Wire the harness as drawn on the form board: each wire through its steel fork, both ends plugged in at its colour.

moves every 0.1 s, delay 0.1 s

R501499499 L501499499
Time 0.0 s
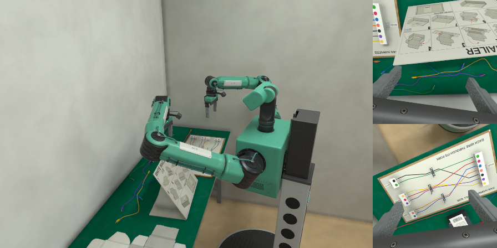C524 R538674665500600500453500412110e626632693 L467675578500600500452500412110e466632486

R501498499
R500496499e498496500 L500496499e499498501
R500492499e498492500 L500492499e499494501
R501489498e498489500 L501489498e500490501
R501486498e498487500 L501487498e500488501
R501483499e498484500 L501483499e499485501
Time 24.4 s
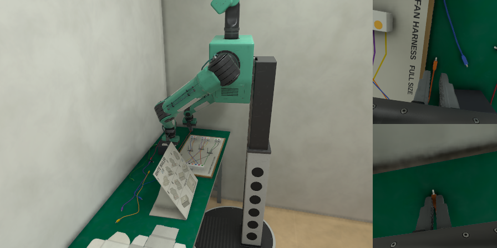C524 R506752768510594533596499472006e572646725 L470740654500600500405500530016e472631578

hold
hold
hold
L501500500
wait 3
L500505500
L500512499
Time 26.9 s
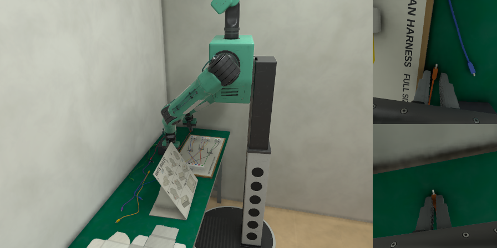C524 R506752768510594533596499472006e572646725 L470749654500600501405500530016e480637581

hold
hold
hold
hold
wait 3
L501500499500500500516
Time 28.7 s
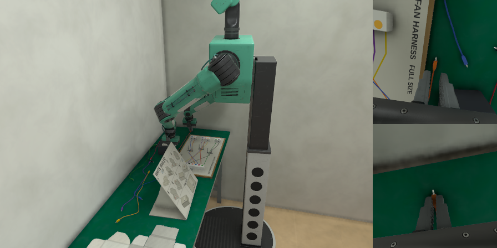C524 R506752768510594533596499472006e572646725 L470739654500600501405500530016e471631577

hold
L500505500502500500500
L500512501504500499500
L500519501506499498500
L500523501508499498500
L500521500506500498500
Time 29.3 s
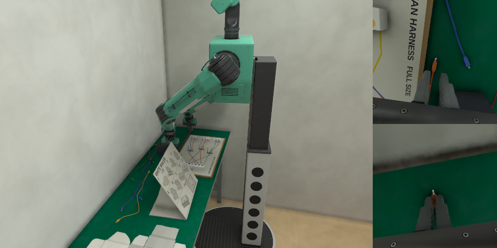C524 R506752768510594533596499472006e572646725 L470747654503600509404500529016e475636576

L500516499503500499500
L501512500
L501509500
hold
L501504499
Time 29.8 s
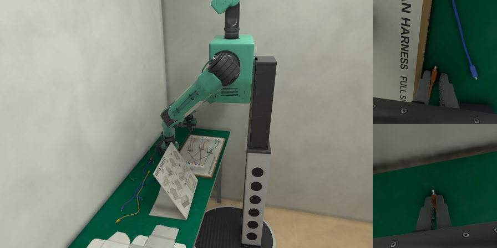C524 R506752768510594533596500472006e572646725 L469752654503599511404500529016e480639577

hold
hold
L501503499500500500484
hold
hold
L501503499
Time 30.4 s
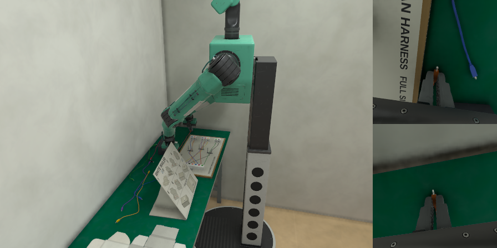C524 R506752768510594533596499472006e572646725 L469752654503599511404500529006e480639577

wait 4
R499497500 L501498499
R499490499 L501491499e490493496
R501478499 L501477499
R503467496 L502466497
R503462491500498500500 L507462491498499501500
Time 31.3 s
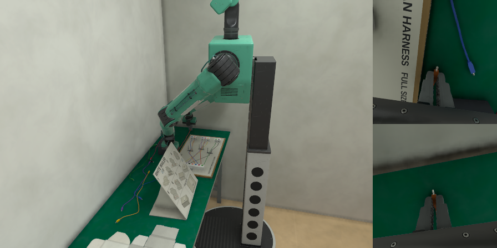C524 R505746768510594533596500472006e577643728 L469746655503599511404500529006e472634573

R502465484500497500500 L512463484496497501500
R501470477500496500500e515491505 L519468475494496501500e479481484
R501474470500495499500 L525473467492494501500e482484484
R501479465500494499500 L529478462491493502500e487489484
R501484463500493500500 L531483459490493501500e491494485
